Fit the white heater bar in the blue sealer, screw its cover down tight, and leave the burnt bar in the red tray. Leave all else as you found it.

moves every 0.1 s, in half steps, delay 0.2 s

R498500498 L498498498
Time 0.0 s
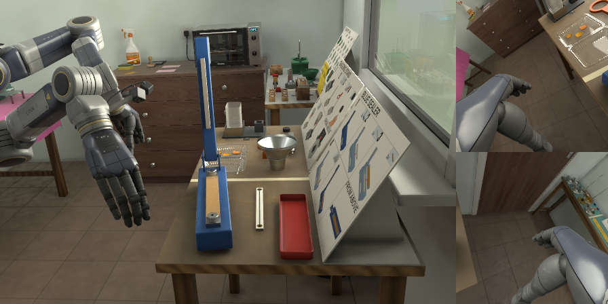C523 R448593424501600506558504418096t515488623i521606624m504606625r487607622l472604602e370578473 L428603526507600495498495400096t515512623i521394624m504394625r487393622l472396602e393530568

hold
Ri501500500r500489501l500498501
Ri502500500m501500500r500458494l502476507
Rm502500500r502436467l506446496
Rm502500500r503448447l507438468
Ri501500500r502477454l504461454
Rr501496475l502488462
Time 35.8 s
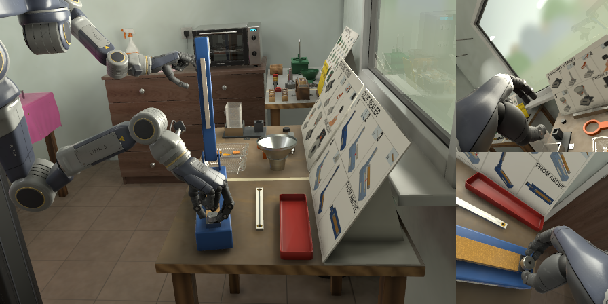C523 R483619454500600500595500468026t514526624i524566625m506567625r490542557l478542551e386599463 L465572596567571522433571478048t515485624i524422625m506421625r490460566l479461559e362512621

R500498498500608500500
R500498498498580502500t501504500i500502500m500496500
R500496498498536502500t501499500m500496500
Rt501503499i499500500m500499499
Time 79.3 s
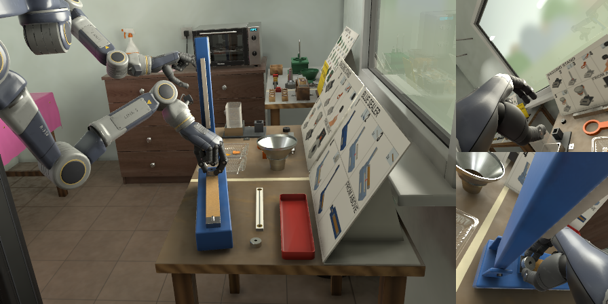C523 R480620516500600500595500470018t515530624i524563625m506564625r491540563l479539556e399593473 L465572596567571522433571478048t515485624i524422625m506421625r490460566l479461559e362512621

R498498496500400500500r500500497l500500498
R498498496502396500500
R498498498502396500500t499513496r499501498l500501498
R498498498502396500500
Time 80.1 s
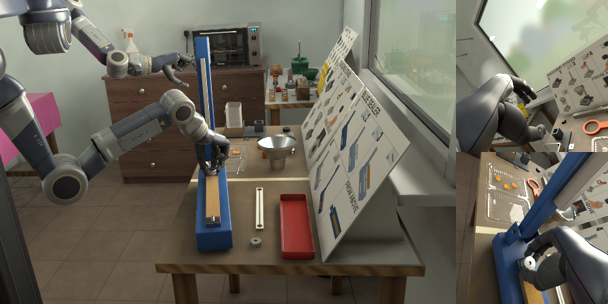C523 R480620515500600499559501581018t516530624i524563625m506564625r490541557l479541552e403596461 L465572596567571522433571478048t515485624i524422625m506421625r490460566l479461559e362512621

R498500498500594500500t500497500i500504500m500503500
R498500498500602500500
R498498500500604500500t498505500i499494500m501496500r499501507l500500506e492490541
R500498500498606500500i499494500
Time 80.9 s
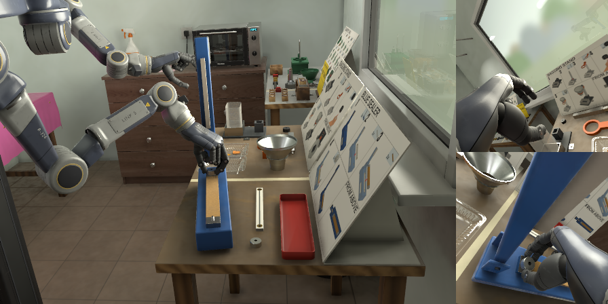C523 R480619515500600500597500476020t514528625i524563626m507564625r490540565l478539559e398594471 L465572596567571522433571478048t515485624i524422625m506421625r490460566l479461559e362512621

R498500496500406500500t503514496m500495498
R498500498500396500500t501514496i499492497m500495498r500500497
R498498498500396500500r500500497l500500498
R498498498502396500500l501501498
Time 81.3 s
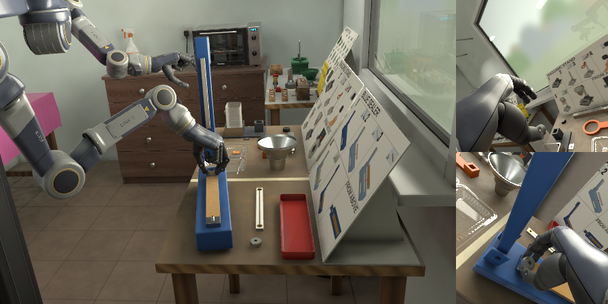C523 R480620515500600500599500514018t516530624i524564626m506563625r490541563l479540557e397597465 L465572595567571522433571478048t515485624i524422625m506421625r490460566l479461559e362512621

R498498498502404500500t500509498i499493499m500496499l500500498
R498498498502448500500t500503500i500498500m500499500r500500501l500500501
R498498498502500500500t500499500i500501500m500501500
R496498498500550500500t500498500i500503500m500502500
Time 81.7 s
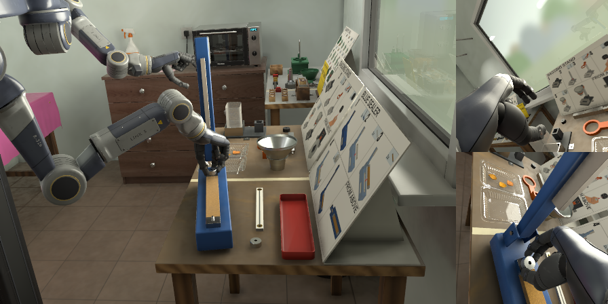C523 R480619515500600499561501579018t516530624i524564626m506563625r490540560l479540555e402596461 L465572596567571522433571478048t515485624i524422625m506421625r490460566l479461559e362512621

R496500498500586500500t500497500i500504500m500504500
R498500498500600500500
R500498498500604500500t499503500i499495499m501500500r500500504l500499504e487494535
R500498500500606500500t499506500i499492499m501500500
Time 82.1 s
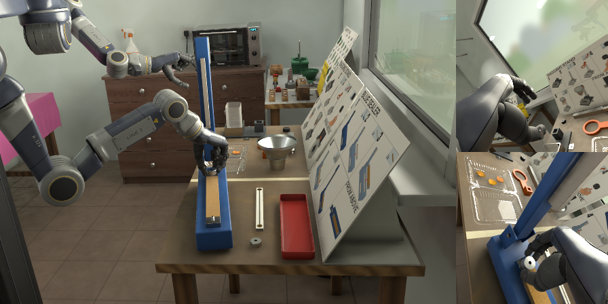C523 R480619515500600500582500557024t516528624i524567626m506566625r490540562l479540556e398597461 L465572596567571522433571478048t515485624i524422625m506421625r490460566l479461559e362512621

R500498500500604498500
R500498498498564498500t500503499i499498499m500499499
R498498498498512500500t502508498i499498499m500497499r500500499l501500499
R498498496500458500500t503513496i499496498m499495498r500500497l501500497
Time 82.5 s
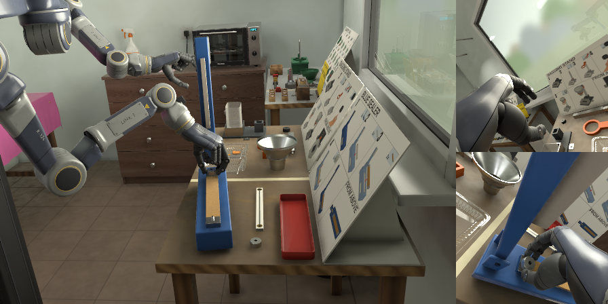C523 R480619515499600501600501490022t515529625i524564626m507567625r490540565l478539559e398595471 L465572596567571522433571478048t515485624i524422625m506421625r490460566l479461559e362512621

R500498496500414500500t503514496i499494499m499495499
R500498496500396500500i499493498r500500497l501500497
R500498498502396500500t500513496m500496499r500500497l501501497
R500498498502396500500i499492498
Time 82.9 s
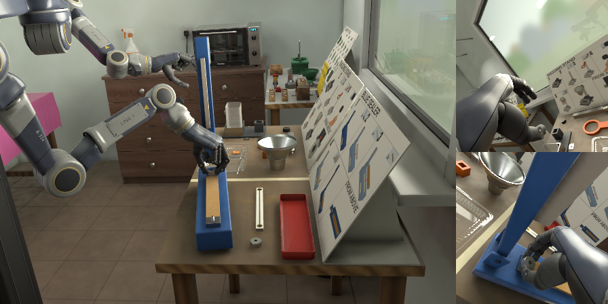C523 R480620515500600500600500496019t516530624i524564625m506565624r490540564l479539558e397596467 L465572596567571522433571478048t515485624i524422625m506421625r490460566l479461559e362512621

R498498498502396500500t499512497r500500498l500500498
R498498498502428498500t500506498i499496499m500498499r500500499l500499500
R500496498502478498500t501500500i500501500m499500500r500500501l500499501
R498498498500530500500t501498500i500502500m500502500
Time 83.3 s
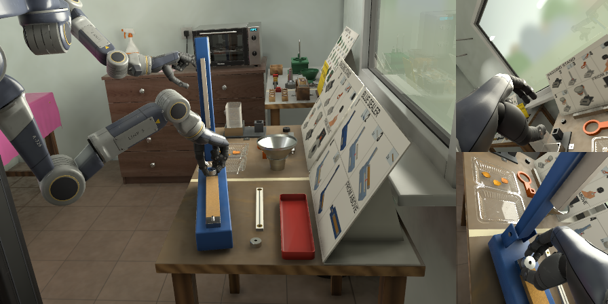C523 R480620515500600499566501575018t516531624i524564626m506564624r490540560l479540555e401597461 L465572596567571522433571478048t515485624i524422625m506421625r490460566l479461559e362512621

R498498498500574502500t500498500i500503500m500503500
R498498500500596500500t500497500i500503500m500504500e467504515
R498498500500602498500t500498500
R498500498500604498500t499505500i500494500m501497501r499500505l500500504
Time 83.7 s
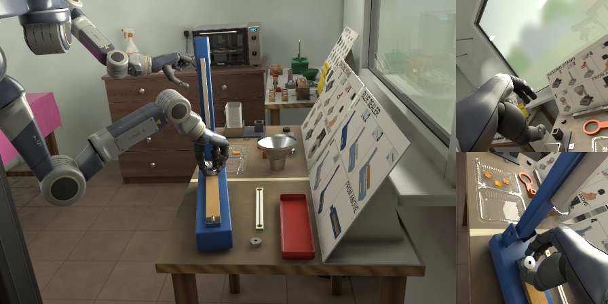C523 R480619515499600499578501563023t517529624i524566626m506566625r491540561l479539555e399597461 L465572596567571522433571478048t515485624i524422625m506421625r490460566l479461559e362512621

R500500498500608500500m501497501
R500498500500588500500i500493500m501496501
R500496498498544498500t500500499i499499499m500495500
Rm500494500
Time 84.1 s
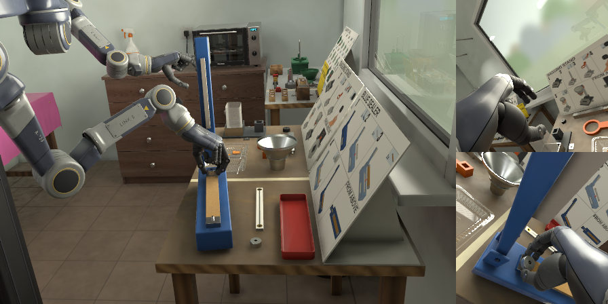C523 R480620515500600501599501488021t515529625i524565626m506566625r490540565l479538559e397595469 L465572596567571522433571478048t515485624i524422625m506421625r490460566l479461559e362512621

R498498496t501505499i499495499m500499499
Rt501512498i499492499m500499499r500500499l500501499
R496498500500496500500t501514497m500498498r500500497l501500497
R496498500500490500500i499492498
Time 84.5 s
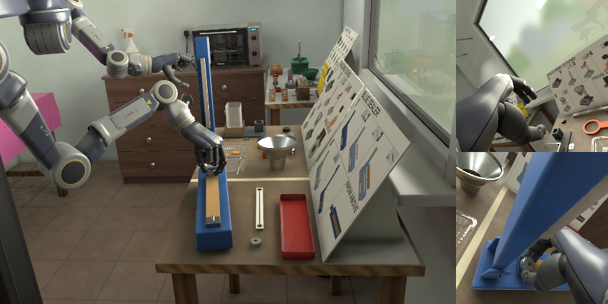C523 R480619515500600500595499469021t515527624i524564626m506562626r490540566l479539560e399593473 L465572596567571522433571478048t515485624i524422625m506421625r490460566l479461559e362512621

R498500498500466502500m500496498r500500497l501501497
R498500498500428502500i499491497r500500497l501501497
R498500498502402500500
R498500498502396500500t501512497r500500497l500500498
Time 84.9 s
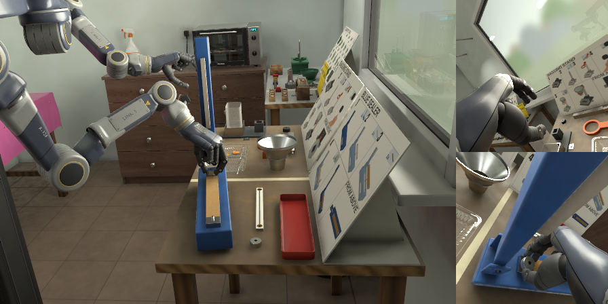C523 R480619515500600499598500481018t515530625i524563626m506563625r490540563l479539557e398594471 L465572596567571522433571478048t515485624i524422625m506421625r490460566l479461559e362512621

R496500498500398500500t501514496i498490497m499495498r500501497l500500498
R496500500500398500500l500500498
R498498500502412500500t501509498i499493498m500496499r500500499
Rt501502500i500499500m501499500r500499501l500500501
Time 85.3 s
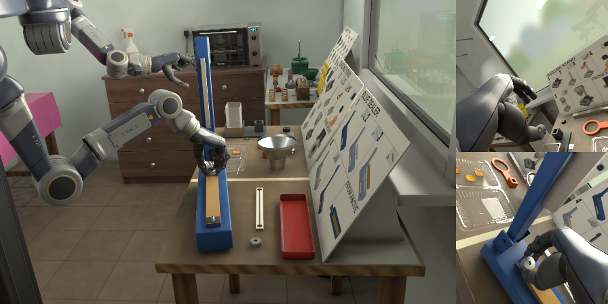C523 R480619515500600499589500546018t514530624i525563626m507563625r490540560l479540554e398597462 L465572595567571522433571478048t515485624i524422625m506421625r490460566l479461559e362512621

R498498498502510500500t501499500i500502500m501501500
R496500498500560500500t500498500i500503500m500503500
R496500498500590500500t501497500i500504500m500504500r500500501e465506513
R498498498500602500500t501496500i500505500m500504500
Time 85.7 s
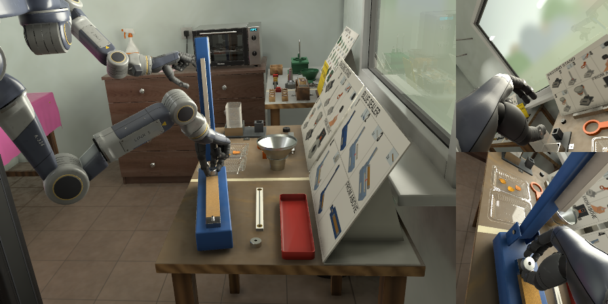C523 R480619515500600500562500579020t514528625i525563626m507564625r490540559l478540554e402596461 L465572596567571522433571478048t515485624i524422625m506421625r490460566l479461559e362512621

R500498498500604500500t501507500i499492500m500499500r500501506l501499506
R502498498498606500500i499492499m500499500
R500498498498600498500i499491499m500499500
R498498496498556498500t501504499m500499500
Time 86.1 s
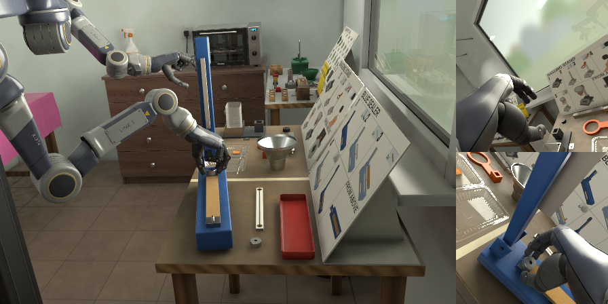C523 R480619516499600501598501517026t515526625i525567626m507568625r490540561l478539555e396597465 L464572596567571522433571478048t515485624i524422625m506421625r490460566l479461559e362512621

R498498496500502498500t502509497i498493498m500497499r500500499l500501499
R499498494500448500500t503514496i498491497m500494498r500500497l500500497
R499498494500408500500t503515495i498490497l501500497
R498498496500396500500r500500497l501500497
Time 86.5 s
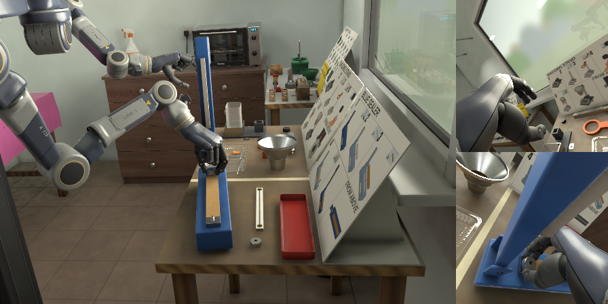C523 R480619516500600500597500476019t514530625i525562627m507566625r490541566l479539560e398594472 L465572596567571522433571478048t515485624i524422625m506421625r490460566l479461559e362512621

R498498496500396500500r500500497l501501497
R500498498502396500500t500514496i497489497
R500498498502398500500t500512497i498490497r500500498
R500496498502436498500t500505499i499496499m500499500r500500501
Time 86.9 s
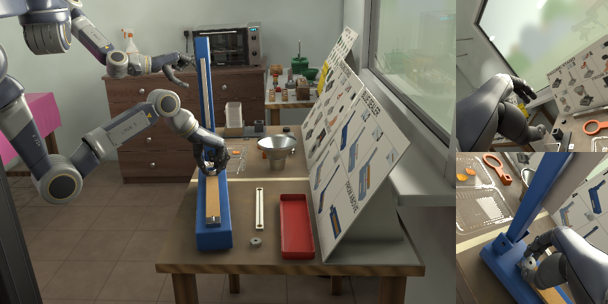C523 R480620515499600499588501547018t516531624i525563627m507565625r490541562l479539556e398597463 L465572595567571522433571478048t515485624i524422625m506421625r490460566l479461559e362512621

R500496498502488498500t501500500i501501500m500501500l500499501
R498498498500542500500t501499500i500503500m500502500
R498498498500582500500t500498500i500504500m500504500
R498498498500598500500t500497500i500504500m500505500
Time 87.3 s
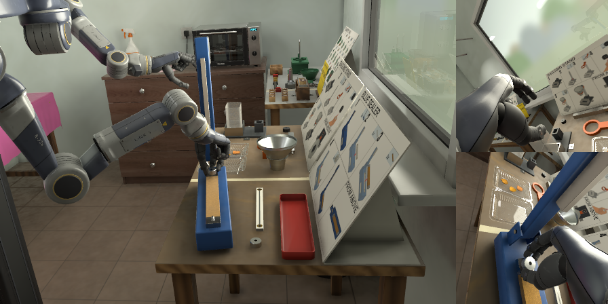C523 R480619515500600500557500582019t515530625i525562627m507565625r490540561l479540554e402596461 L465572596567571522433571478048t515485624i524422625m506421625r490460566l479461559e362512621

R500498500500602498500t500499499i499504499m500502500r500500504l500500503e481496530
R500500500500604498500t500507500i498490499m500496501l500500504
R498500500500606500500t500507499i499491499m500496500
R498498498500576500500t500503500m500495500
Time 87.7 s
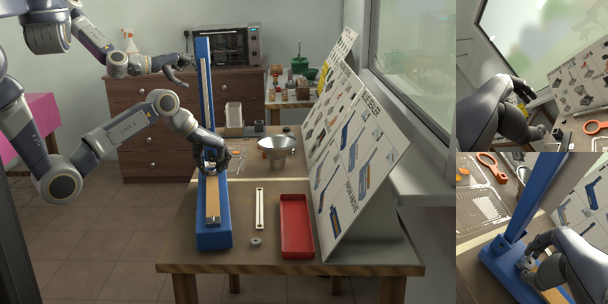C523 R480619515500600500597500524027t515527625i525568626m507570625r490540562l479539556e397597464 L464572596567571522433571478048t515485624i524422625m506421625r490460566l479461559e362512621

R498498498498524498500t500499500i499498499m500494500
R498498496498466500500
R498498496500420502500t501506499i499495499m500499500
R496498498500400502500t501512497i499492498m500499498r500500499l500500499
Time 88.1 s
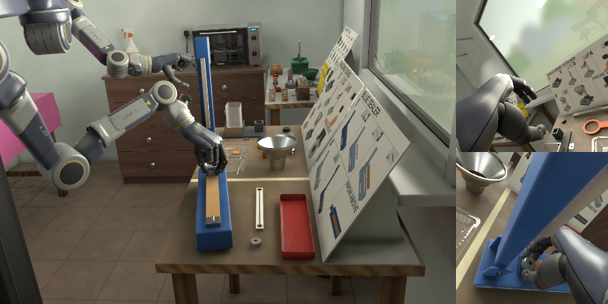C523 R480619516500600500596500473020t514529625i525562626m507565626r490540566l479539559e398594472 L465572596567571522433571478048t515485624i524422625m506421625r490460566l479461559e362512621

R496498498500396500500t501516495i498489497m499498497r500500497l501500497
R498500500502394500500t500515495i498488496m499495497
R498498500502394500500r500500497
R498496498502420498500t501508498i499494498m500497499r500500499
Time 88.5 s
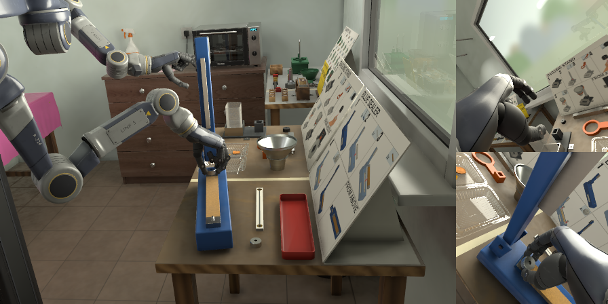C523 R480619515499600499595501531019t515530625i525563627m507564625r490540565l479539559e397597463 L465572595567571522433571478048t515485624i524422625m506421625r490460566l479461559e362512621

R498496498504468498500t502501500i500501500m501500500r500500501l500500501
R498496498502522500500t502499500i500503500m501502500r500500502
R498498498500568502500t501498500i500504500m500504500
R498500498500594500500t501497500i500504500m500504500l500500501
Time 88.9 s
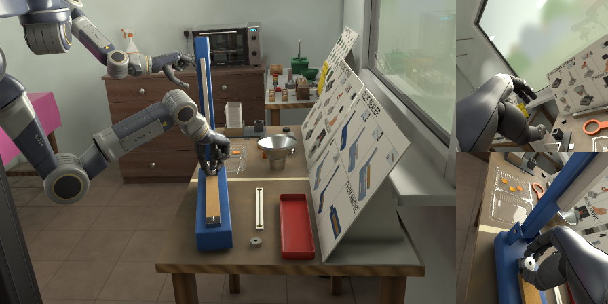C523 R480619515501600500557500582019t514530624i525563626m506564625r491540563l479539557e402596461 L465572596567571522433571478048t515485624i524422625m506421625r490460566l479461559e362512621

R498500500500602498500t501496500i499507500m500505500e476498524
R500498500500604500500t501506500i499492499m500496501r499500502l500500502
R500498498500606500500t500506500i499491499m500496500
R500498498498594498500i499492499
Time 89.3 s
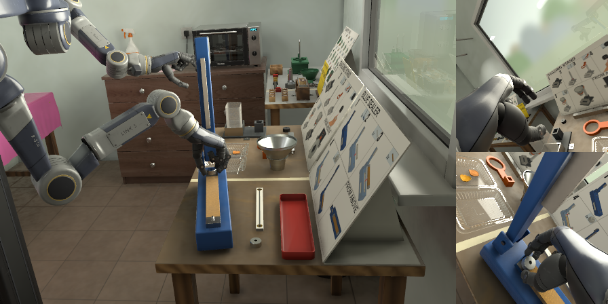C523 R480619515500600500591500541026t515527625i525567626m506568625r491540564l479539558e397597464 L464572596567571522433571478048t515485624i524422625m506421625r490460566l479461559e362512621

R498498498498554498500t500500499i499498500m500495500
R498498496t502505499i499496499m500499500
Rt502510497i499494498m500497499r500500498l500500499
Rt502516496i499491497m500495497r500500497l501500497
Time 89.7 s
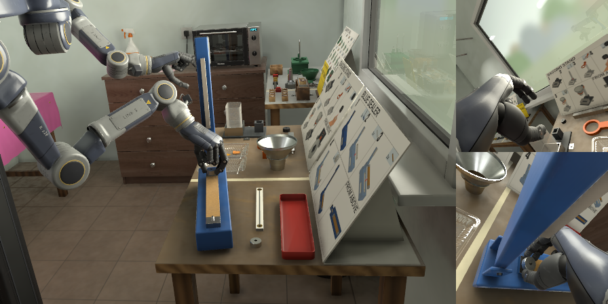C523 R480619516500600500595500470020t514529625i524563626m506565625r490540566l479539560e398593473 L465572596567571522433571478048t515485624i524422625m506421625r490460566l479461559e362512621

R498498496500498500500
R498498496500492500500r500500497l501501497
R498498496500474500500r500500497l501500497
R498498496500436500500
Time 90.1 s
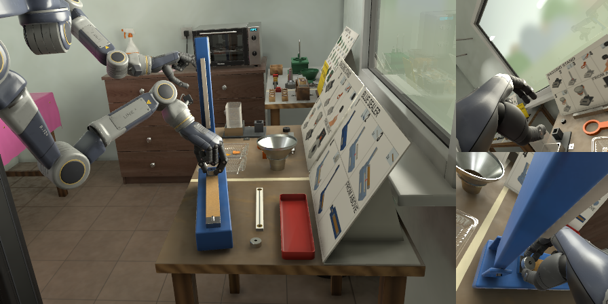C523 R480619515500600500595500470018t515530624i525563626m507564625r490540564l479539557e398593473 L465572596567571522433571478048t515485624i524422625m506421625r490460566l479461559e362512621

R498498496500406502500r500500497l500500498
R498498496500396500500
R498498498502394500500i498490497r500501497l500501498
R498498498502396500500
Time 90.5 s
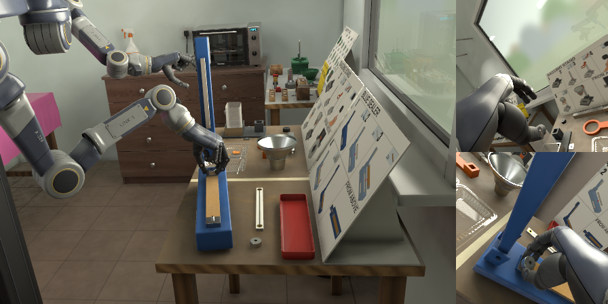C523 R480619515499600500599501513018t515531625i525563626m507564625r490540560l479539554e397596466 L465572596567571522433571478048t515485624i524422625m506421625r490460566l479461559e362512621

R498498498502404500500t500510497i498493498m500496499
R498498498502448500500t500503499i499498499m500499499r500500501l500500501
R498498498502500500500t500499500i500501500m500501500r500499501
R496498498500550500500t500498500i500502500m500502500
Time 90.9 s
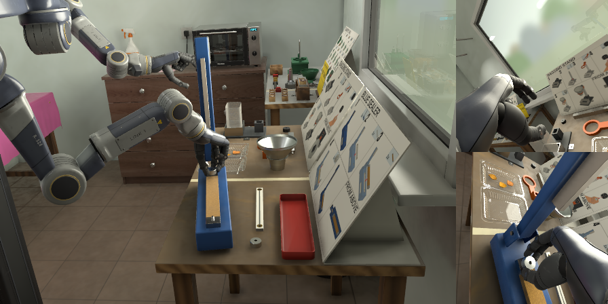C523 R480619515500600499561501579018t515531624i525563626m507564625r490541558l479540552e402596462 L465572596567571522433571478048t515485624i524422625m506421625r490460566l479461559e362512621

R498498498500586500500t501497500i500503500m500503500e463508509
R498500498500600498500t501496500i500504500m500504500
R498500498500604498500t500504500i499497499m499500500r500500507l501499506
R500498498500606500500t500506500i499497500m500501501
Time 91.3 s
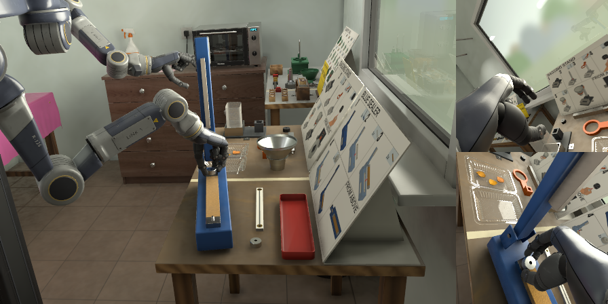C523 R480619515499600500582501557023t515528625i525566626m507567625r490540559l478540554e398597462 L465572596567571522433571478048t515485624i524422625m506421625r490460566l479461559e362512621

R502498500500604500500i499498500
R500498500498564498500t500502500i499498500m500499500
R498496498498510498500t502507498i499496499m500497499r500501500
R498498496500456500500t503512496i499494498m500495498r500500497l500500498
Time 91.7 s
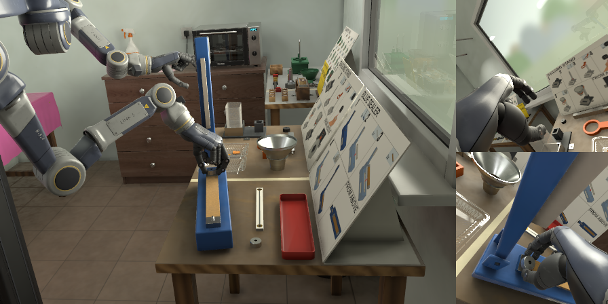C523 R480619515500600501598501480023t514530625i524565626m506569626r490540566l479539559e397594471 L465572596567571522433571478048t515485624i524422625m506421625r490460566l479461559e362512621

R500500496500416502500t502511497
R500498496500398502500i499494498r500500497l501500497
R500498498502394500500t500512496i499493498m500498499r500500497l501501497
R498498498502396500500t500512496i499492498m500497499r500500497
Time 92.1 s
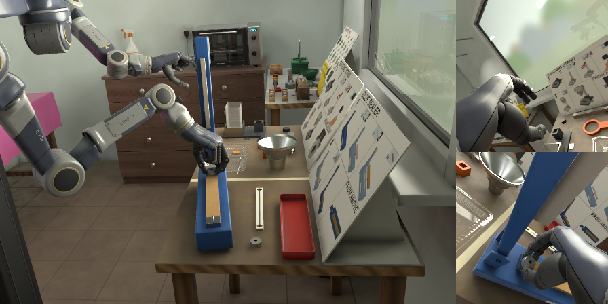C523 R480619515500600500600500505019t516531624i524565626m506565624r490540564l479539558e397596467 L465572596567571522433571478048t515485624i524422625m506421625r490460566l479461559e362512621

R498498500502396500500i499493498l500500498
R500496500502428498500t500505499i500496499m500498500r500500499l500499500
R498496500502478498500t501500500i500501500m500501500r500500502l500499501
R498496500502532500500t501498500i500502500m500502500r500500502
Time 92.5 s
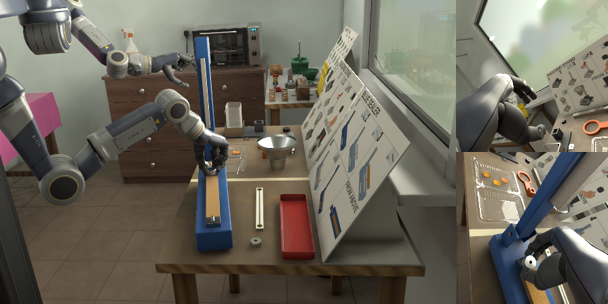C523 R480620515499600499566501575019t515532624i524565625m506565624r490540561l479540555e401596462 L465572596567571522433571478048t515485624i524422625m506421625r490460566l479461559e362512621

R498498498500576500500t500498500i500504500m500504500e467508507
R498500498500598500500t501498500
R498498498500602500500m500501500
R500498498500604500500t499505500i500495500m500497501r500500504l500500504
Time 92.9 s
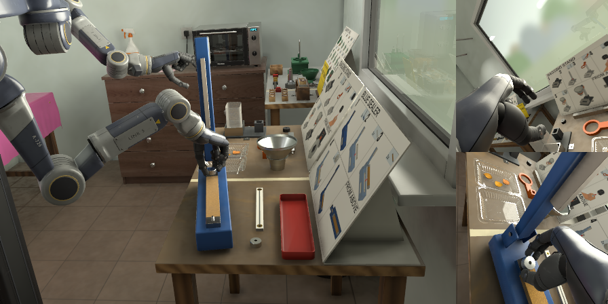C523 R480619515500600499578501563023t516529624i524567625m506567624r491540562l479539556e399597462 L465572596567571522433571478048t515485624i524422625m506421625r490460566l479461559e362512621

R500500498500608498500
R500498498500586498500t499505500i500494500m500496501
R500496498500536498500t500500499i499499500m500495500
R500498496498480500500t502504499i499498499m500499499
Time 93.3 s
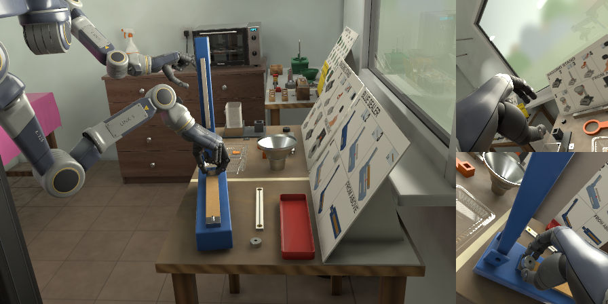C523 R480620515499600500599501489021t515530625i524565626m506567625r491540565l479539559e397595469 L465572596567571522433571478048t515485624i524422625m506421625r490460566l479461559e362512621

R498500496498430500500t502510497i499496498m500498498r500501499l500500499
R498498496500402500500t502513497i499494498m500498498r500500497l501500497
R498498498502396500500t500513497m500497499
R498498498502396500500t499513496i499492498m500495498r500500497
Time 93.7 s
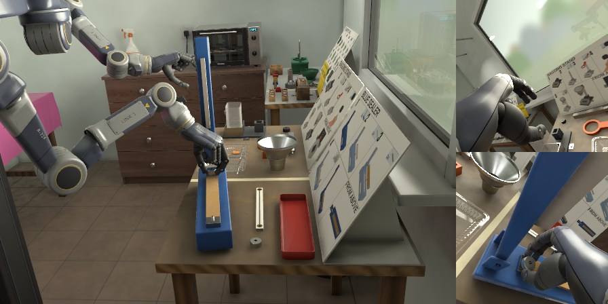C523 R480620515499600499600501498020t516530625i524565625m506565625r491540566l479539560e397596468 L465572596567571522433571478048t515485624i524422625m506421625r490460566l479461559e362512621

R500498498502396500500t499513496r500500497l501500497
R500496500502412500500t500508498i499495499m500496499r500500498l500500499e535490505
Rt501502500i500499500m500499500r500500501l500500501
R498496500502510500500t501499500i500502500m500501500
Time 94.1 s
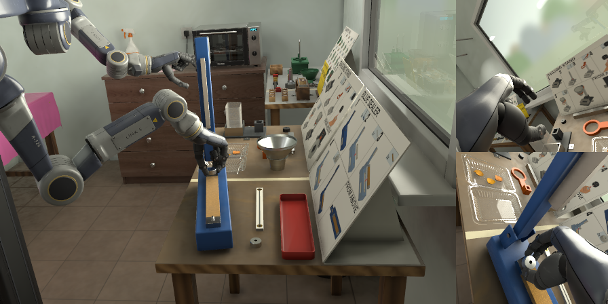C523 R480620515499600499571501570018t515532624i524564625m507565625r491540562l479539556e400597462 L465572596567571522433571478048t515485624i524422625m506421625r490460566l479461559e362512621

R496498498500560500500t501498500i500503500m500503500
R498500498500592500500t501498500i500504500m500504500
R498500498500602500500
R498498500500604498500t499506500i500495500m500496501r499500503l500500502
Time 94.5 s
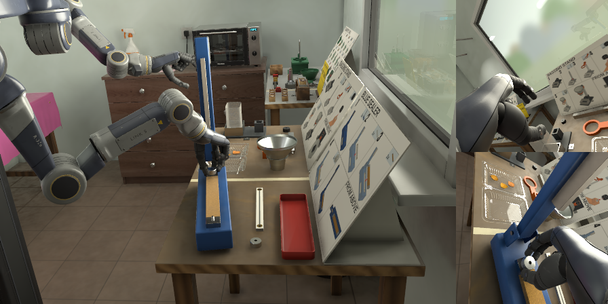C523 R480619515499600500573501569022t515529625i524566625m507566625r491540563l479539557e399597462 L465572596567571522433571478048t515485624i524422625m506421625r490460566l479461559e362512621

R500498500500606498500
R500498498500600498500t499507500m500495500
R500498498498564498500t501505499i499499500m500499499
Rt503510497i499497499m499497498r500501499l500500499
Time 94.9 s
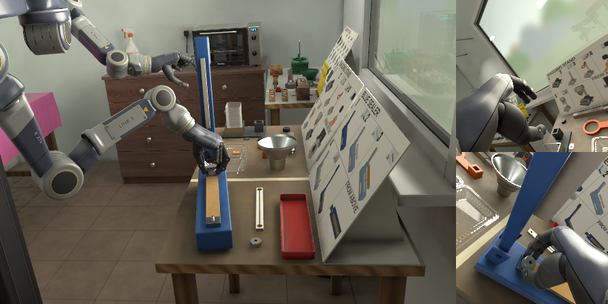C523 R480619515500600501600500497021t514530625i524565626m507566626r490540565l479539559e397596468 L465572596567571522433571478048t515485624i524422625m506421625r490460566l479461559e362512621

Rt504515495i498495498m499495497r500500497l500500497
Rt504516495i499494498l501500497
R500498496r500500497
R502498496500494500500i499493498m500496499r500500497l501501497
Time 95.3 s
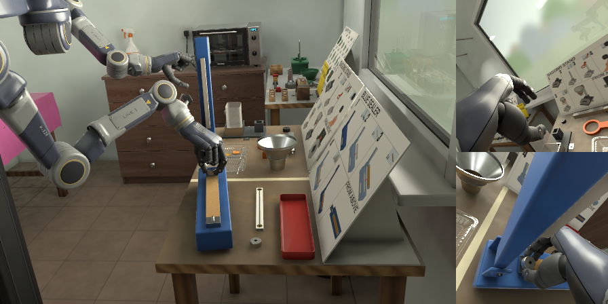C523 R480619515500600500595500469019t514531625i524564626m506565625r490540565l479539558e398593473 L465572596567571522433571478048t515485624i524422625m506421625r490460566l479461559e362512621

R502498496500480500500
R502498496500444502500r500500497
R502498498500408502500r500501497l500500498
R500498498502396500500
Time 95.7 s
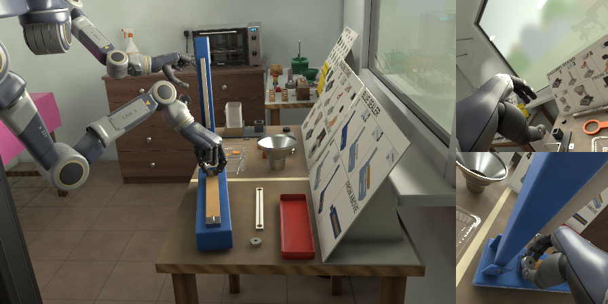C523 R480619515500600500597500476018t515531625i524564625m506564625r490540561l479540555e398594472 L465572596567571522433571478048t515485624i524422625m506421625r490460566l479461559e362512621

R500498498502396498500
R500498500502396498500t501515495r500501498l500501498
R500498500502398500500t500513496i499494498m500497499l500501499e536490501
R500498500502436500500t500505499i500498500m500499500r500500499
